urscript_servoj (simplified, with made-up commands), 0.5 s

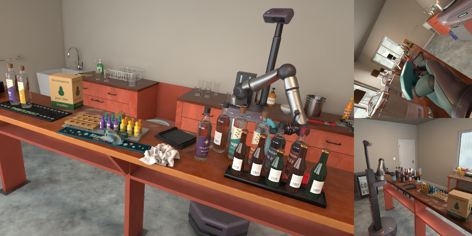R joints -59 57 -7 89 -54 104 -116, 451 186 182, 81 -59 1, -58 -81 -10, 17, tips 18 34 121, 21 69 123, 5 65 122, -12 70 122, -27 76 108. Torso joints 857. Base. Camera 1819 184 674, -88 -32 -35, -37 92 9
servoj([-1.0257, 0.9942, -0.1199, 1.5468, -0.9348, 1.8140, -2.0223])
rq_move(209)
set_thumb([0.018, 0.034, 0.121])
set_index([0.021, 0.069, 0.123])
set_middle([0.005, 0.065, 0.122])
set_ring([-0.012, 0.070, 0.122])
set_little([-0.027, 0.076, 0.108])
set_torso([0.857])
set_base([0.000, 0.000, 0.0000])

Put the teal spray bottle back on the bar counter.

servoj([-1.0218, 1.0242, -0.1168, 1.5342, -0.9247, 1.7968, -1.9912])
rq_move(249)
set_thumb([0.019, 0.044, 0.118])
set_index([0.020, 0.063, 0.122])
set_middle([0.004, 0.062, 0.121])
set_base([0.000, 0.000, -0.0001])
